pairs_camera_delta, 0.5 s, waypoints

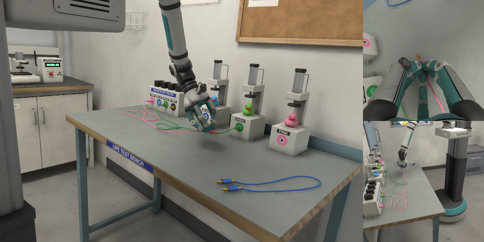R 100 22 959, 41 90 -18, -70 43 57, 10, tips 0 -12 145, 9 -3 145, 9 10 146, -9 10 146, -10 -4 145. Base. Camera 358, 7 -96 -27

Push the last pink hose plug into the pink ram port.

position x=+89 y=-3 z=-26 rotation rx=-5.5 ry=-30.1 rz=-6.4 grip=-10 thumb thumb_x=+0 thumb_y=+2 thumb_z=-1 index index_x=-4 index_y=+1 index_z=-2 middle middle_x=-4 middle_y=-3 middle_z=-2 ring ring_x=+5 ring_y=-4 ring_z=-3 little little_x=+3 little_y=+1 little_z=-2 | base forward=+0 left=+0 turn_left=+0.0
